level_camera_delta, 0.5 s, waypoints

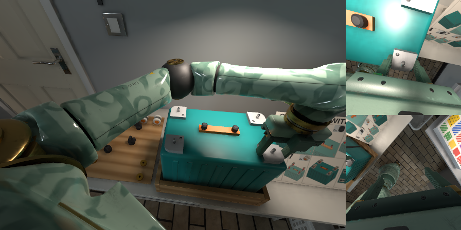R 515 124 -56, 0 100 0, 79 0 -62, 110. L 279 350 202, 0 100 -1, 99 0 -13, 55. Base. Head 38 45. Camera 624, 0 71 71, 100 0 0

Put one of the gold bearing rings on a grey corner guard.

R500500500 L499493500500500500513 B500500500
